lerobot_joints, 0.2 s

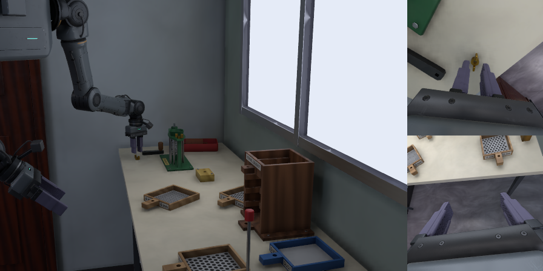R joints 22 46 -46 94 -38 -8 -141, 503 -148 990, 39 63 -67, 85 -52 0, 94. L joints -7 10 108 70 -21 -80 86, -94 669 849, 0 0 -100, -13 -99 0, 24. Torso joints 629. Base. Camera 1436 -737 1408, -61 76 -23, 78 62 0
{"right_j1.pos": 22.0, "right_j2.pos": 45.5, "right_j3.pos": -46.0, "right_j4.pos": 94.1, "right_j5.pos": -38.2, "right_j6.pos": -8.4, "right_j7.pos": -141.0, "right_grip.pos": 100, "left_j1.pos": -6.9, "left_j2.pos": 9.6, "left_j3.pos": 108.2, "left_j4.pos": 69.6, "left_j5.pos": -21.1, "left_j6.pos": -80.1, "left_j7.pos": 85.5, "left_grip.pos": 26, "t1.pos": 629.3, "forward.pos": 0.0, "left.pos": 0.0, "turn_left.pos": 0.0}

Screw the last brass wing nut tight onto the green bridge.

{"right_j1.pos": 22.0, "right_j2.pos": 45.5, "right_j3.pos": -46.0, "right_j4.pos": 94.1, "right_j5.pos": -38.2, "right_j6.pos": -8.4, "right_j7.pos": -141.0, "right_grip.pos": 100, "left_j1.pos": -6.8, "left_j2.pos": 9.7, "left_j3.pos": 108.3, "left_j4.pos": 69.6, "left_j5.pos": -21.2, "left_j6.pos": -80.3, "left_j7.pos": 85.4, "left_grip.pos": 26, "t1.pos": 629.4, "forward.pos": 0.0, "left.pos": 0.0, "turn_left.pos": 0.0}
